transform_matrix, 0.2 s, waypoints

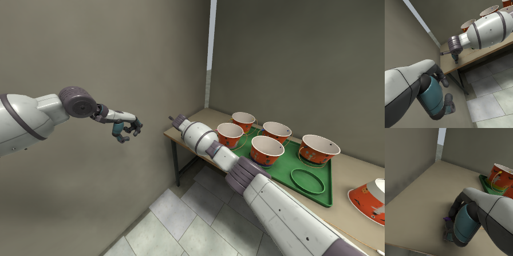R 982 40 799, 16 19 -97, 68 -73 -3, 6, tips 24 39 133, 26 77 135, 8 54 93. L 699 293 1023, 0 0 -100, -87 50 1, 10, tips 24 -37 133, 27 -80 135, 9 -54 93. Base. Head 0 35. Camera 222 0 1415, 82 0 -57, 0 -100 0
right matrix: 0.712 0.682 0.164 0.982 0.656 -0.731 0.190 0.040 0.250 -0.028 -0.968 0.799; gripper: 0.006; thumb: 0.024 0.039 0.133; index: 0.026 0.077 0.135; middle: 0.008 0.054 0.093
left matrix: -0.499 -0.867 -0.005 0.699 -0.867 0.499 0.002 0.293 0.001 0.005 -1.000 1.023; gripper: 0.010; thumb: 0.024 -0.037 0.133; index: 0.027 -0.080 0.135; middle: 0.009 -0.054 0.093
base: 0.000 0.000 0.000
head: 0.002 0.610

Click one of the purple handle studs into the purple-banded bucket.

right gripper: 0.002; thumb: 0.025 0.041 0.133; index: 0.026 0.072 0.135
